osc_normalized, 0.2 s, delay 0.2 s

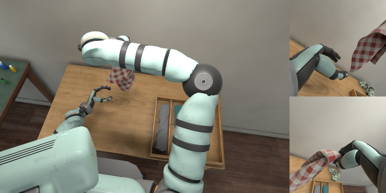R 505 -20 447, 19 -9 -98, 89 -41 21, 0, tips 12 40 102, 17 48 105, 4 44 104. L 471 68 178, 37 -93 -5, -93 -37 0, 40, tips 12 -13 105, 17 -65 105, 3 -66 105. Base. Camera 52 -138 985, 47 3 -88, 14 -99 3

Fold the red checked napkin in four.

[0.000, 0.000, 0.000, 0.000, 0.000, 0.000, 1.00, 0.000, 0.000, 0.000, 0.000, 0.000, 0.000, 0.000, 0.000, 0.000, 0.043, -0.075, -0.003, -0.004, 0.000, -0.076, 0.01, 0.000, 0.000, 0.000, 0.000, 0.000, 0.000, 0.000, 0.000, 0.000, 0.000, 0.000, 0.000]
